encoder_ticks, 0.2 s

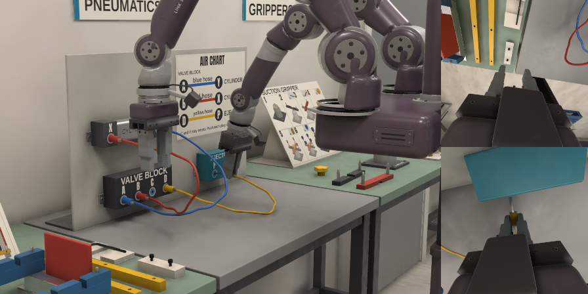R joints 0 45 50 52 -4 20 9, 558 -190 69, 23 -2 -97, -8 -100 0, 14. L joints 29 27 19 105 0 30 -33, 389 367 215, -1 0 -100, -7 -100 0, 39. Torso joints 858. Base. Camera -421 1400 488, 53 -83 -18, -84 -54 0
2043,2560,2620,2635,2005,2271,2146,14,2373,2352,2269,3237,2049,2385,1674,39,858,0,0,2048

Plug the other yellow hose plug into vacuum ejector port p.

2044,2582,2600,2616,2009,2287,2140,0,2372,2353,2269,3236,2049,2386,1675,39,858,0,0,2048
